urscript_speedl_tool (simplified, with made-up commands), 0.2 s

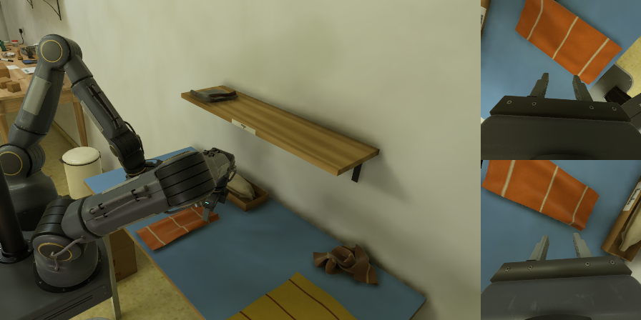R -61 691 917, -14 95 27, 31 -21 93, 49. L -253 691 961, 27 96 12, -31 20 -93, 48. Base. Camera 784, 3 48 88, 100 -6 0

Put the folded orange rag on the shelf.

right: speedl(in_tool([0.039, -0.053, 0.015, 0.11, -0.01, 0.65]), a=5)
right: rq_move(133)
left: speedl(in_tool([0.012, -0.052, 0.032, -0.33, 0.12, 0.51]), a=5)
left: rq_move(131)
set_base([0.000, 0.000, 0.00])
